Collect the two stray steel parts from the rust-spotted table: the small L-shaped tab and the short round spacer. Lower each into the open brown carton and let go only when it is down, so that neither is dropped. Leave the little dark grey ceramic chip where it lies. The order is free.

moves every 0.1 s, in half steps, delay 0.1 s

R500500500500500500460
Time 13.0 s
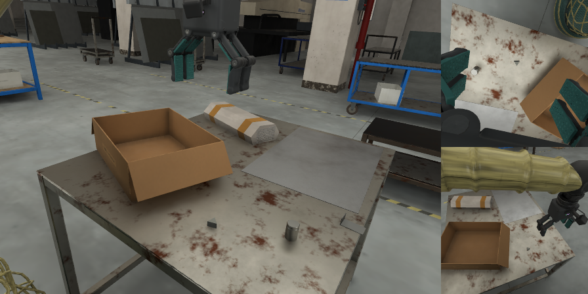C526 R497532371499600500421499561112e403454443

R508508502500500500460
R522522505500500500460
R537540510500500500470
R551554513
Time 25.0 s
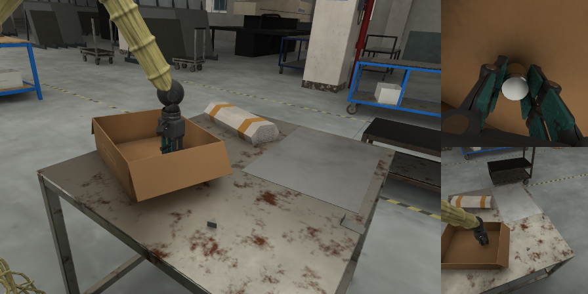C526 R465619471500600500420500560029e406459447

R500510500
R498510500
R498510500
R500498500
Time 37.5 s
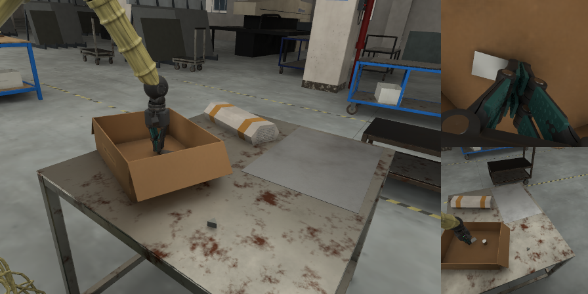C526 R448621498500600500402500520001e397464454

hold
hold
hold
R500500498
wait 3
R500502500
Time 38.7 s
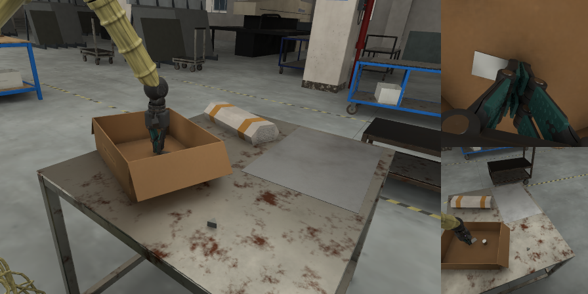C526 R448622498500600500402500520001e397465455

hold
hold
hold
hold
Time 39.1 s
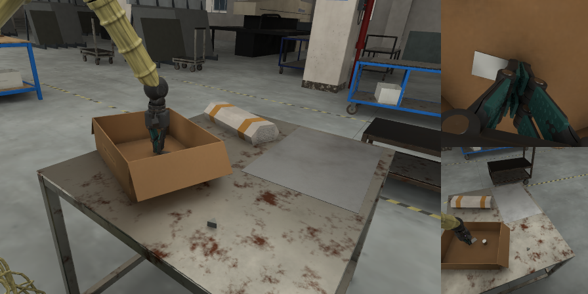C526 R448622498500600500402500520001e397465455

hold
R500500500500500500540
R500500500500500500540
R500500500500500500540
R500500500500500500540
hold
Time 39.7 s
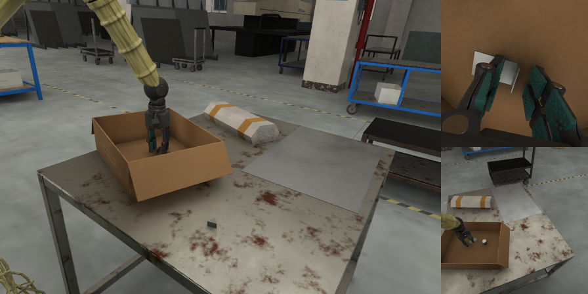C526 R448622498500600500402500520047e397465455

hold
hold
hold
R498494500
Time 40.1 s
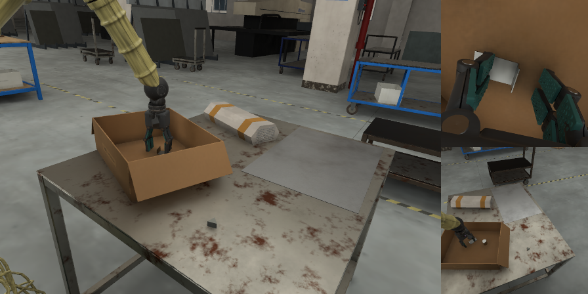C526 R448622498500600500402500520063e397465455

R498478500
R500458500e493472478
R500438500e498458464
R500424500e492452457
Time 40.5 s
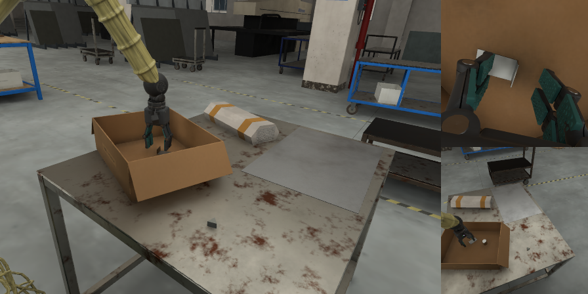C526 R448617498500600500402500520063e396462452

R500412500e485448453
R500404500e485446447
R500402500e479450449
R500406500e471456456
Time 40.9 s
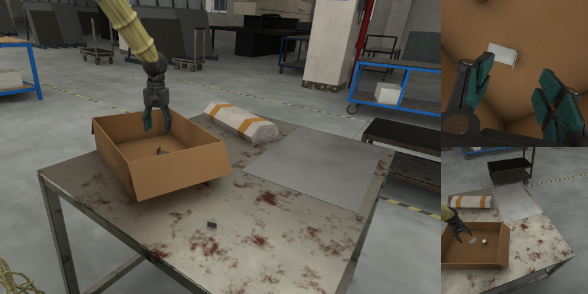C526 R448598498500600500402500520063e393450442

R500416500e470464462
R500428502e476472469
R500446500e481480477
R500462500e487486485
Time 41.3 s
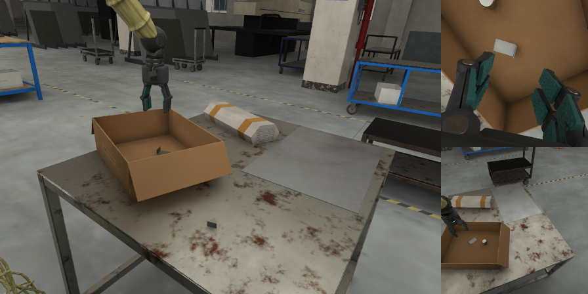C526 R448579498500600500402500520063e387442433

R500482500e494494494
Re498498498
hold
hold
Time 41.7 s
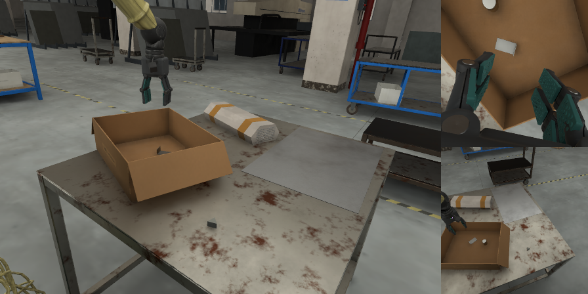C526 R448574498500600500402500520063e385440431

hold
hold
hold
hold
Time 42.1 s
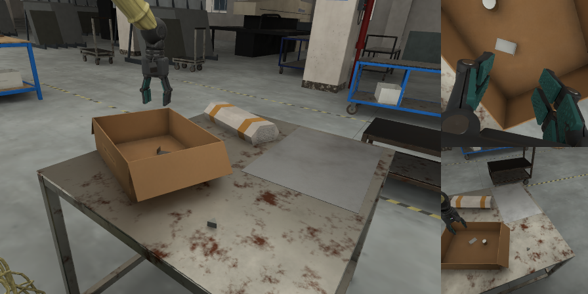C526 R448574498500600500402500520063e385440431

hold
hold
hold
hold
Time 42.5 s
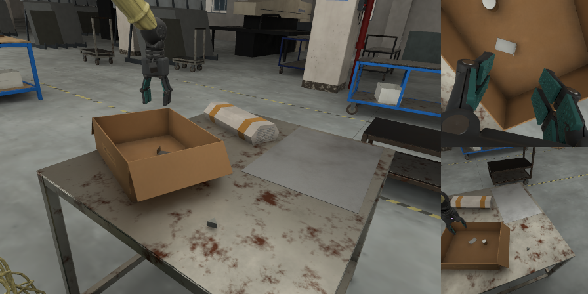C526 R448574498500600500402500520063e385440431

done
